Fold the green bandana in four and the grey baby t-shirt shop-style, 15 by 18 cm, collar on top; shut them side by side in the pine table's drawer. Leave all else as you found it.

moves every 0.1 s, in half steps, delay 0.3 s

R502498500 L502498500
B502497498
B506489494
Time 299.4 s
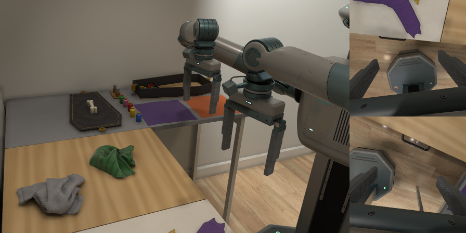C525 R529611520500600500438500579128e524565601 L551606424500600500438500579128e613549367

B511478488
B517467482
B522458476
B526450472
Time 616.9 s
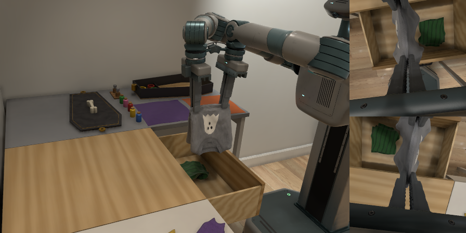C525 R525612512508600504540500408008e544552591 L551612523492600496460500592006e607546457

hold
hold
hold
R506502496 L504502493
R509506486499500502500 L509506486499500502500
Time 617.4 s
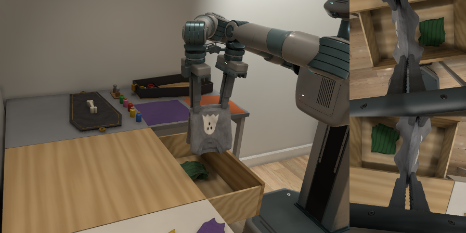C525 R525612512508600504540500408008e544552591 L551612523492600496460500592006e607546457

R515514475499500504500 L515514475499500504500
R520518467498500506500 L520520467
R522524461498500506500 L522524461499500504500
R523526459496500505500 L523526459499500504500
R521528458496500505500 L522528461496500505500
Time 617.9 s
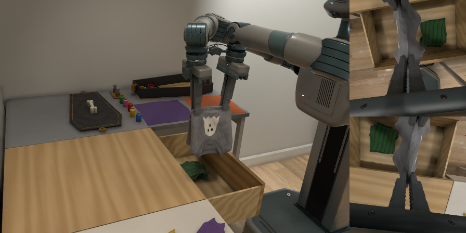C525 R526614509507600503540500408008e545553588 L552614520490599496460500592006e608547454

R520528460496500505500 L521530463496500505500
R521530463498500506500 L519532462496498505500
R519532462498500506500 L519532464
R519534462 L519534464
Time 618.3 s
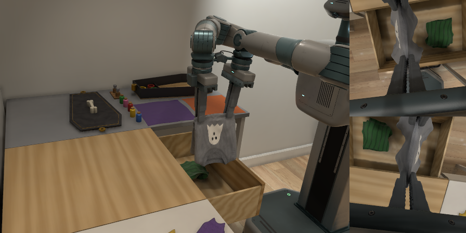C525 R530618502504600502540500408008e546554584 L555618513488599495460500592006e612549447

R519536464 L518536466499500502500
R518536466 L518538466
R517536468 L517538468e521522469
R515538469 L517538468
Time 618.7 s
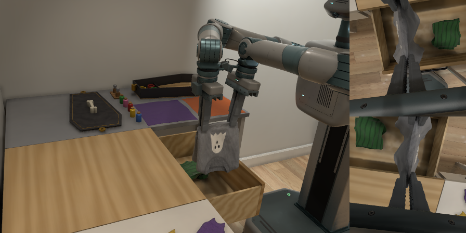C525 R533625495502600501540501408008e547557579 L558625506486599494459500591006e615552442

R514540471 L515538469
R514542473 L514542471
R513542475497500501500 L514542473
R515544475 L513544475498500499500
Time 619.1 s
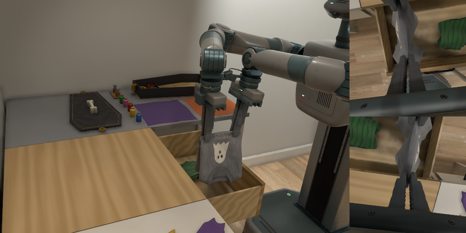C525 R535630490502600501540501408008e549561574 L560630502486599494460500591006e619556437

R514546477496500499500 L514546477496500499500
R512546477494500498500 L512546479494500498500
R512548479494500498500 L511546480494500498500
R511548480494500498500 L510548482494500498500
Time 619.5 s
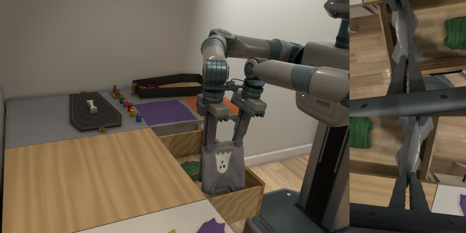C525 R537638486502600500540499408008e550565570 L563638497486599493459501591006e621560434

R510548484494500498500 L510548484494500498500
R509550486492500497500 L509550486494500498500
R506550489491500497500 L508550488492500497500
R505550491489500496500 L506552489489500496500e482522511
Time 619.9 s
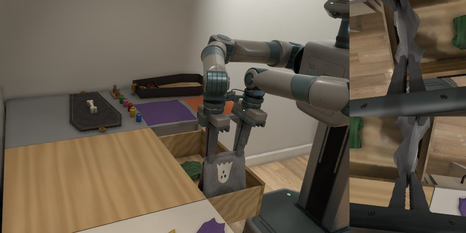C525 R538646482503600497540496408008e550571568 L564646494487599490460504591006e621565432

R504550493487500495500 L504550493487500494500e475520517
R503550499485500495500 L503550499486500493500e465518528
R502550505486500493500 L500550506486500493500
R495546515486500493500 L495546515485500495500
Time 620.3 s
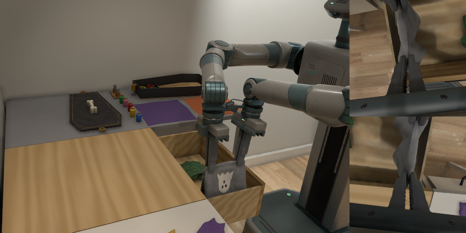C525 R539654480505600493540491409008e548576570 L565654492489598486460509591006e619568434

R492540523486500493500 L492542523485500495500
R487534532485500495500 L490536530485500495500
R488530536485500495500 L488530536487500495500
R486526542487500494500 L484526541487500495500
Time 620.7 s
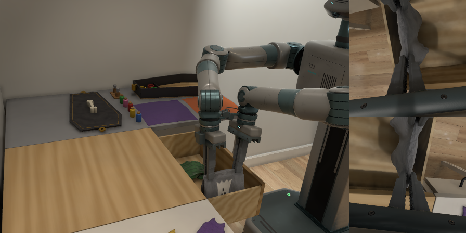C525 R538662482509598484540482410008e545582576 L564662494493597477460518590006e612571439

R483524543489500494500 L483524543489500496500
R483522543491500495500 L483522543491500497500
R483522543492500497500 L483520543492500497500
R485516537494500498500 L485516537494502498500
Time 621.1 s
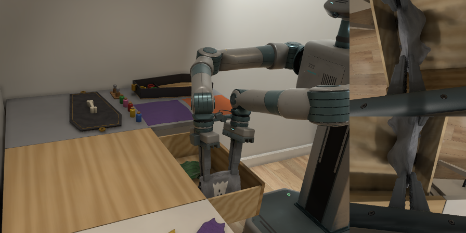C525 R536666487512597478539475411008e541587586 L562667499496596471461525588006e604574449

R489512532496500499500 L490512530
L493508519498500499500
R499502510
L501500504
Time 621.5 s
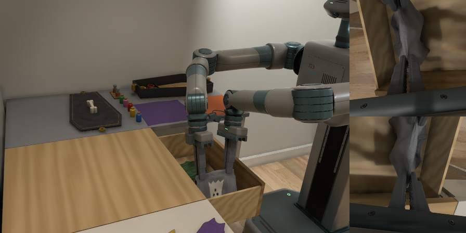C525 R533670494513596474539471412008e538589594 L559670505497595468461529588005e599576456

hold
hold
hold
hold
hold
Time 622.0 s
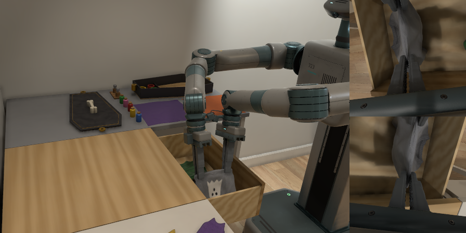C525 R533670495513596474539471412008e538590595 L558670506497595468461529587005e598577458

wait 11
R501498504498500499500 L499498504498500499500
R497500509 L497498509
R492502518496500499500 L494500517496500499500
R490502524 L492502525496500499500
R488504528496500499500 L489504526494500498500
R488504528496500499500 L488506528
R488508528496500499500 L488506528496502499500
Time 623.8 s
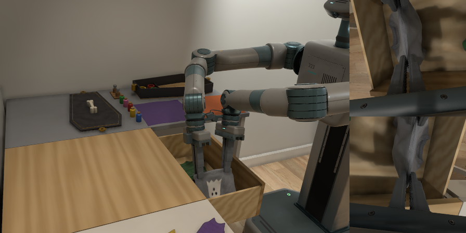C525 R532671496514595473538470413008e537591598 L558670508498594467461530587005e596577461

R490510528496500499500 L490508528496500499500
R491512526496500499500 L491510526496500499500
R491512526494500498500 L492514525496500499500
R492514525 L492516525496500499500
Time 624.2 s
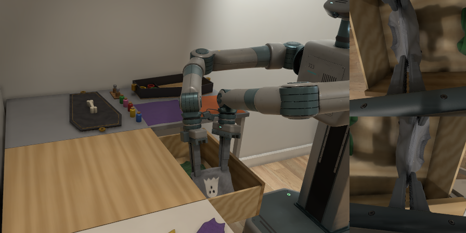C525 R530672501514595471538468413008e536592603 L555672513499593464462533587005e593579466

R492516525497500497500 L492516523496500499500
R493514519 L493514519
R495512515498500499500 L495512515498500499500
R497508508498500499500
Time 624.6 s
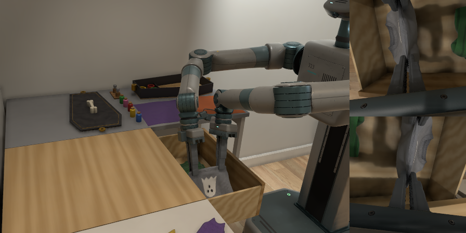C525 R528674505515594469538465414008e536594608 L554674516500593462462535586005e590581472

hold
R502500501
hold
hold
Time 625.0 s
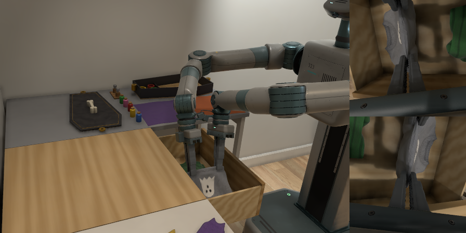C525 R527676507516593468538464415008e535596610 L553676518500592461462536585005e589582474

R501500503 L501502503498500499500
R500506506 L498508506
R498512512498500499500 L497514509496500499500
R495520515 L495520513
R494522517496500499500 L497524516496502499500
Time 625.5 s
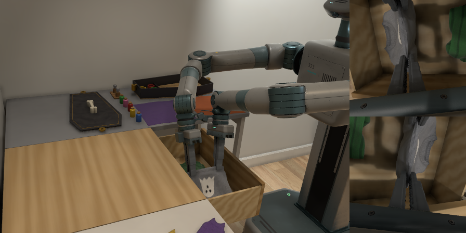C525 R527677507516593468538464415008e535596610 L553677519500592461462536585005e589583475

R494524517496500499500 L496524518
R494524517496500499500 L494524517496500499500
R496524518 L494524517
R494524517496500501500 L494526517496500499500
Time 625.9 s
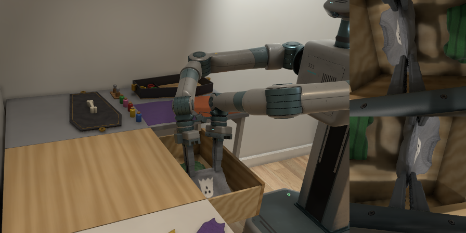C525 R526680509517593467537463415008e536599613 L552680521501591460463538585005e588586479

R494526517 L495526515
R494526517496500499500 L495526515496500499500
R495526515496500499500 L495526515496500499500
R495524515496500499500 L495526515496500499500
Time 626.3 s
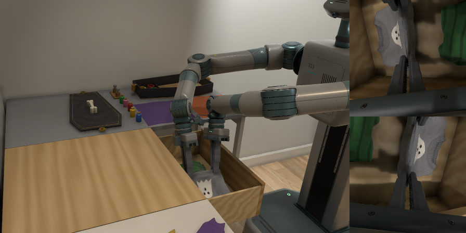C525 R525684513517592465537461416008e536602616 L551685524502591458463540584005e586589484

R497526514496500499500 L495526515
R497526516496500499500 L495526515498500499500
R495526515e502518505 L495526515496500499500
R495526515496500499500e503516510 L497528516
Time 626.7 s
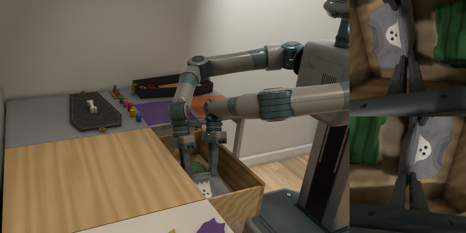C525 R524689515518591463537459417008e536605619 L549689526503590456464542583005e585593488

R495526513 L497526514
R496524511 L496522511
R497516508 L497516509498500499500
R501510504
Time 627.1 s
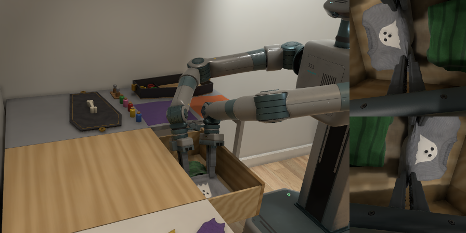C525 R523693517519590461537457418008e537607621 L548693528503589455464543582005e585596493

L501504503
R502500501
hold
hold
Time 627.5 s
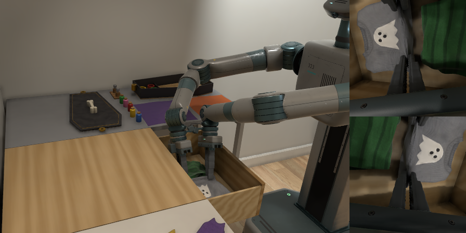C525 R522696519519590461537456418008e537609622 L548696530504589454464544582005e584598496

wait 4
R503496499500500500520 L503498499500500500522
hold
hold
R502498501
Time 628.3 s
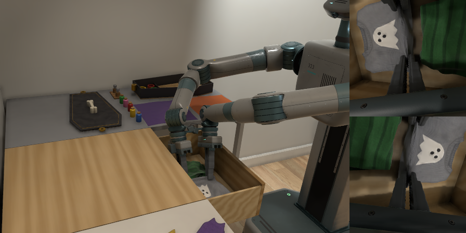C525 R522696519519590461537456418025e537609622 L548696530504589454464544582019e584599496

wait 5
R501490504 L498490506
R496482511 L495480513
R493466519 L491464520501500503500
R492454523 L492452525
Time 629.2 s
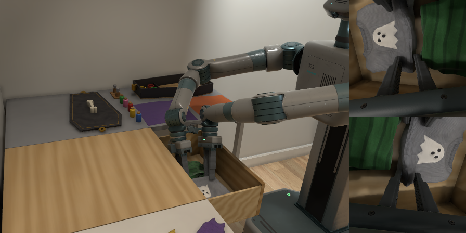C525 R522696519519590461537456418028e537609622 L548696530504589454464544582027e584598496

R493444519504500501500 L493442519507500504500
R496440511509500503500 L496436511511500506500
R501438503513500505500 L499432502514500507500
R503438499514500507500 L503430499516500508500
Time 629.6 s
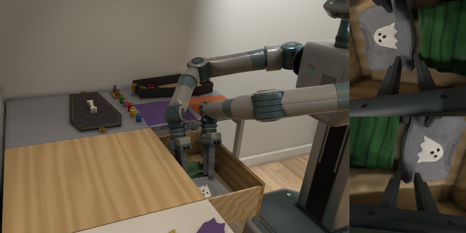C525 R521691522519590461537456418028e536605625 L546691533503589454464544582027e584595497

R503436499514500507500 L503430497516500508500
R502434501516500508500 L505432498516498508500
R501434504516496508500 L506432494516496508500
R501434509516492510500 L510434489516492508500
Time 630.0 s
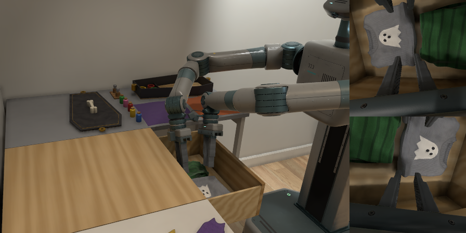C525 R521681522516593467538464415028e535597623 L546679534499592462462535586027e585587489

R500436517516488510500 L517436482516492510500
R500438523513488511500 L522440478516490510500
R498440529514488509500 L528442474514490509500
R497444533514488509500 L531446471514490507500
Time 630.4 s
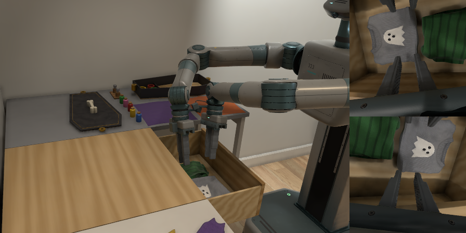C525 R520670524512596476542473413028e534589621 L547669533496595470458525587027e587580480

R498446537514490509500 L534450467513492506500e532470431
R496448541512490508500 L536454464513492506500e538468426
R498452544512490508500 L538456462513492506500e539474429
R497454546510490508500 L538460462513492506500e541480430
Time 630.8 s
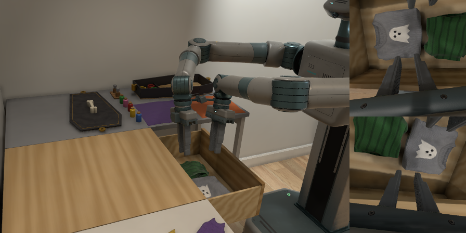C525 R520663528509598482548480415028e534581621 L551661529493597477453517587027e592575469

R497462539510492508500 L534466467511494506500
R498470531509494505500 L528474474509496503500
R499482521505496504500 L518484483
L510492491502498501500
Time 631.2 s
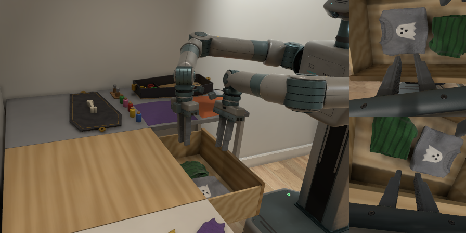C525 R519654535505599489554488417028e535575625 L557654522489598484449508585027e598571458

hold
hold
hold
hold
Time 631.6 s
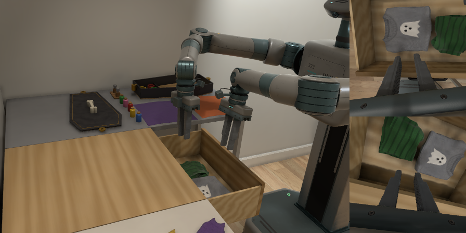C525 R518652538503600491555491417028e535574626 L559652520488598486448506585027e601570454

R506498489501502503540 L509496499500498500500
R508498477501504504540 L514494496502496501500
R514500460500508506535 L525492496503492503500
R516502446499510508500 L532490494504488506500
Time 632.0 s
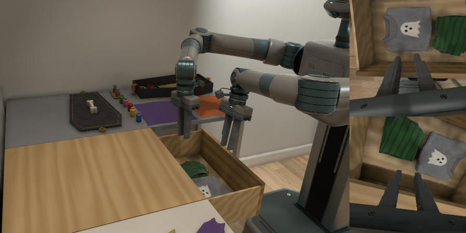C525 R518652538503600492555491417039e535574626 L559652520489598486447506585027e601570454

R517506438501514511500 L535490495504486506500
R516510436500516513500e504494434 L538490494506484506500
R514514435499516515500 L540490495506484506500
R514518435499514515500 L542490493506484506500
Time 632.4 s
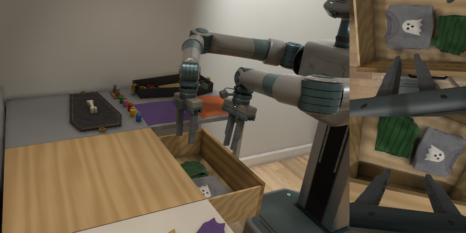C525 R520653531499600492551493415074e535573620 L563651520487598487443503582027e603569451

R511524438499512515500 L544490494506482506500
R509530442498508512500 L542492495507482504500
R507538448498506512500 L539494497507484504500
R506544451497504509500 L535496497505484504500
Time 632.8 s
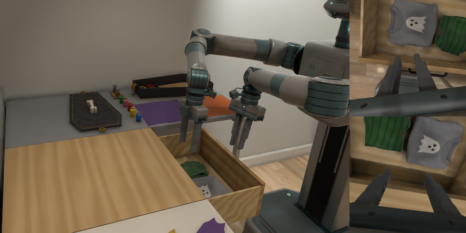C525 R522657519490599492544497410074e536572609 L570650519484598489435498576027e606569447

R505550455497502509500 L535498497504486506500
R504552459497502509500 L532498498504486506500
R500556464499502510500 L532498498504484506500
R497558467499502510500 L530498498504480506500
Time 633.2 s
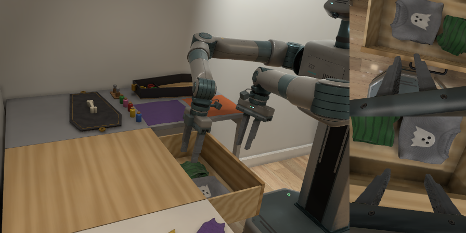C525 R523664511485598491542499409074e537576601 L575649518482598491429494570027e608569444

R494560468497502509500 L532498498504478506500
R491560471497502508500 L532500498504476506500
R488560475 L532500500504476506500e506498494
R485558476 L532502500504476506500e504504495
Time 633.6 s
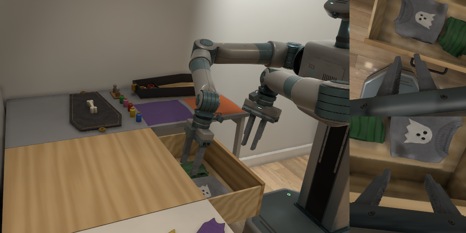C525 R522673506480597491541500409074e538582594 L580649517480598491422489561027e610569442

R484560478 L530502500504476506500e504504495
R484560478 L530504500504476506500e502510494
R487562483 L530506500504476506500e502512494
R487564487 L530508500504476506500e501512496
